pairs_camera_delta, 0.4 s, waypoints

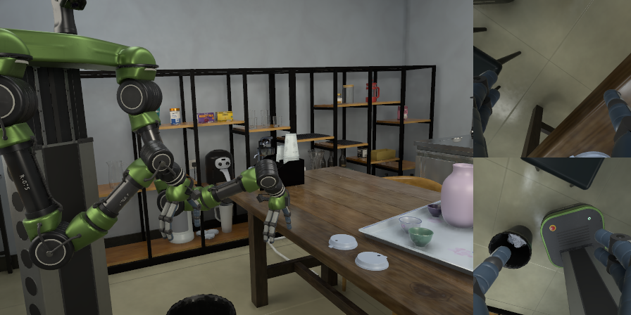R -157 207 1036, 5 98 17, -64 16 -75, 97, tips 0 -58 146, 12 56 147, -12 57 147. L 152 262 1250, 4 98 17, 61 -16 78, 123, tips 0 71 147, 12 -70 147, -12 -69 147. Base. Camera 1276, -5 -98 -17

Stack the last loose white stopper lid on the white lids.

R: position x=-1 y=+0 z=+0 grip=+1 thumb thumb_x=+0 thumb_y=+0 thumb_z=+0 index index_x=+0 index_y=+0 index_z=+0 middle middle_x=+0 middle_y=+0 middle_z=+0 | L: position x=+157 y=-45 z=-35 rotation rx=-0.2 ry=-5.2 rz=-1.2 grip=+3 thumb thumb_x=+0 thumb_y=+3 thumb_z=-1 index index_x=+0 index_y=-4 index_z=-1 middle middle_x=+0 middle_y=-4 middle_z=-1 | base forward=+0 left=+0 turn_left=+0.0
